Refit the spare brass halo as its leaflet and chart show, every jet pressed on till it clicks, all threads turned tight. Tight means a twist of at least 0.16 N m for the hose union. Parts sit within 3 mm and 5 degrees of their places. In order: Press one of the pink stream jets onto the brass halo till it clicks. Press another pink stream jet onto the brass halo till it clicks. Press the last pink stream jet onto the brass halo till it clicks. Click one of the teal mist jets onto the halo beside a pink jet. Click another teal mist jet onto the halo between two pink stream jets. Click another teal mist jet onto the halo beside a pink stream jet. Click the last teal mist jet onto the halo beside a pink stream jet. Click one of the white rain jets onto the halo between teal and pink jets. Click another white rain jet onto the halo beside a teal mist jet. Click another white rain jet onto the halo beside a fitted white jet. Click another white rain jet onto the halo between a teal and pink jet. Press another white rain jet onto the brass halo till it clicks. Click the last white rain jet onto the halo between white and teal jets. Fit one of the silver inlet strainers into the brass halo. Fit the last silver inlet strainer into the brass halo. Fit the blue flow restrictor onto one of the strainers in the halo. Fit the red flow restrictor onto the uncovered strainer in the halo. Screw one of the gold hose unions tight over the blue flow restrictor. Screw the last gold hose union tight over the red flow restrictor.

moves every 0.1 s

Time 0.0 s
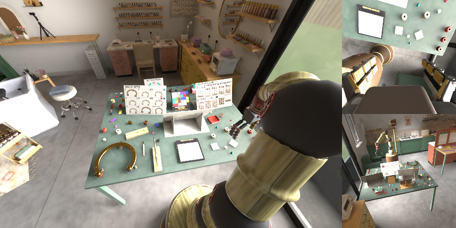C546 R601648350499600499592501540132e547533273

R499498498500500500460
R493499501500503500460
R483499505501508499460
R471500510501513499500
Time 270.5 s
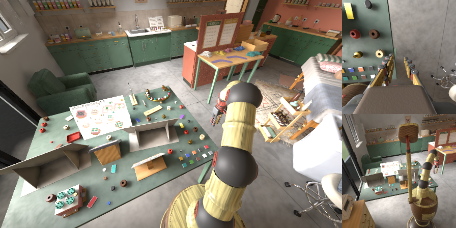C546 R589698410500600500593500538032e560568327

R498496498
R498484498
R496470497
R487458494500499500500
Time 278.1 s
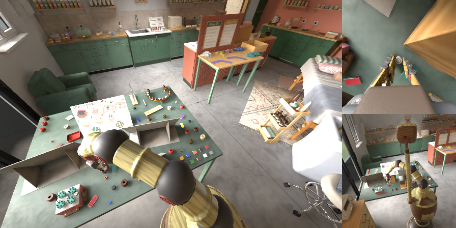C546 R380730330500600500546500589023e453591296

hold
hold
hold
hold
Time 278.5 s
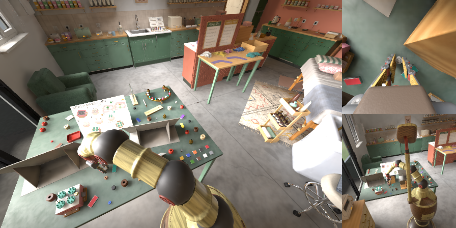C546 R380730330500600500546500589020e453591296

R501496499
R501486499
R501473499
R502460500
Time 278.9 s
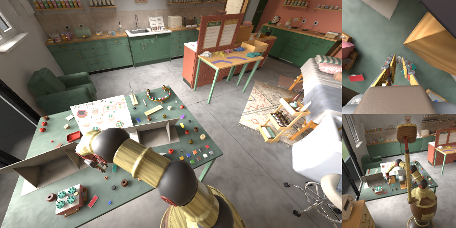C546 R381724330500600500546500589019e455588295

R503453500
R506447501500501500500
R513447503500503499500
R528455507499506499500
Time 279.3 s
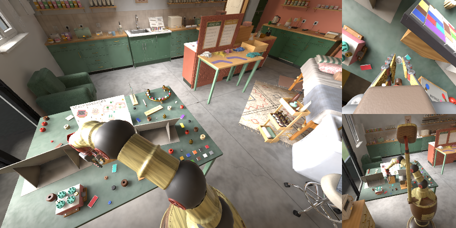C546 R383705331499600501547500588019e462575292

R543467510499509499500
R552477512499511500500
R554481513500512500500
R555482513500512499500
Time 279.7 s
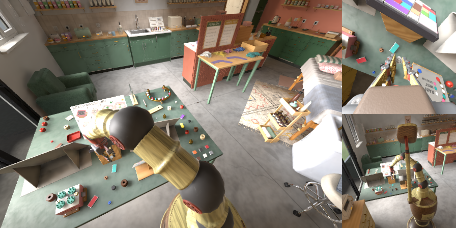C546 R404693336499600500562501579019e476562292

R555483513500512498500
R554483514500512499500
R554483514500512499500
R555482513500512499500
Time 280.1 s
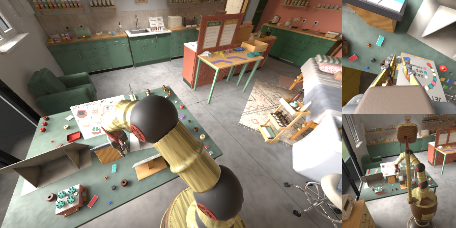C546 R424688341499600500573501569019e490553291

R555482513500512499500
R555482514500512499500
R555483514500512499500
R555483514500512499500
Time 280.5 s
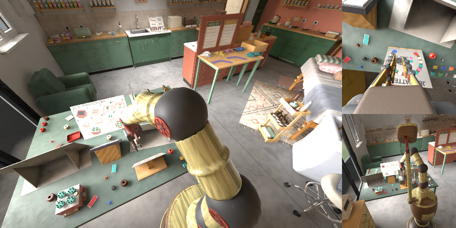C546 R448680348499600500585501553019e504546288

R555483514500512499500
R555482514500512498500
R555482513500512498500
R555483514500512499500
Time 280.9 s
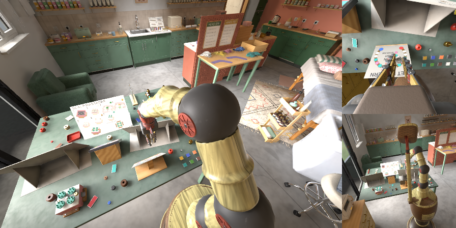C546 R471673353499600500593501538019e516541284

R554483514501512499500
R547485512501510499500
R538487509500508499500
R526492506500506499500
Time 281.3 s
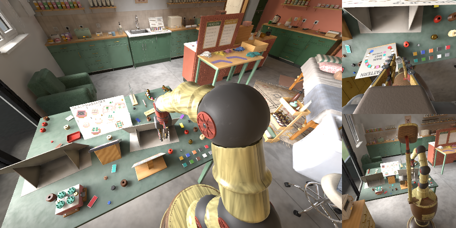C546 R488668358499600500597501525019e524538280

R515495504
R507497502500501499500
hold
hold
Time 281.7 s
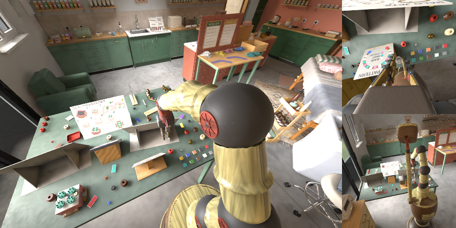C546 R491667359500600500597500523019e525538279

hold
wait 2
B499498501
B498495503
B496491506
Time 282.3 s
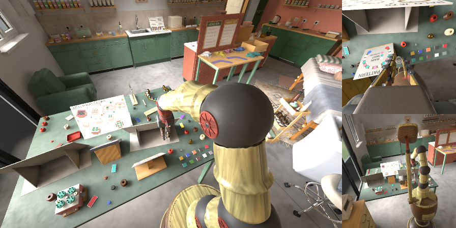C546 R491667359500600500597500523019e526538279

B494487508
B492483510
B490479512
B488476515
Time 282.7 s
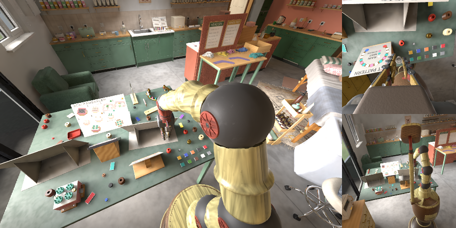C546 R491667358500600500597500523019e527538279

B487472517
B486468519
B484465521
R502499500 B483462523
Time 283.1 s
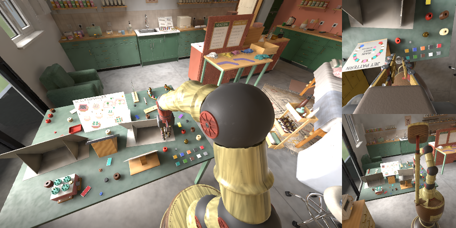C546 R491667359500600500597500523019e526538279

B482459525
B480456526
B479454528
B478451529
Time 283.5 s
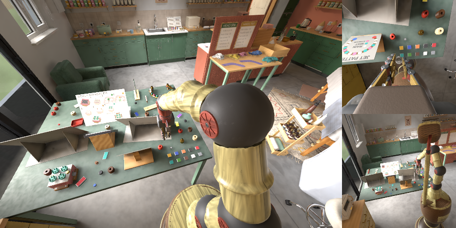C546 R491667359500600500597500523019e528538279

B477449530
B476447532
B476445533
B475444534
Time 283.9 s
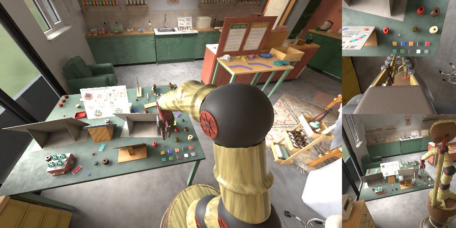C546 R491667359500600500597500523019e526538280

B475443534
B474441535
B474440535
B474440536
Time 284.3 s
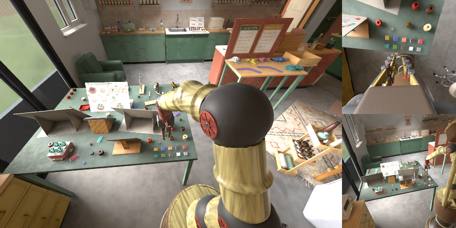C546 R491667359500600500597500523019e526538280

B474440536
B473440536
B473441535
B474441535
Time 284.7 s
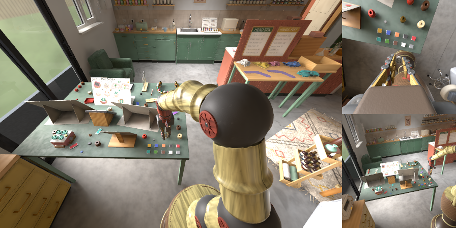C546 R490667359500600500597500523019e528538279

B475442535
B475443534
B475444533
B476446532
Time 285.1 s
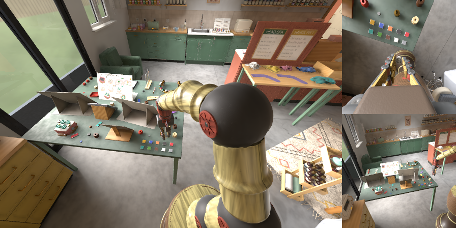C546 R490667359500600500597500523019e525538280

B477448531
B478450530
B479452529
B480455527
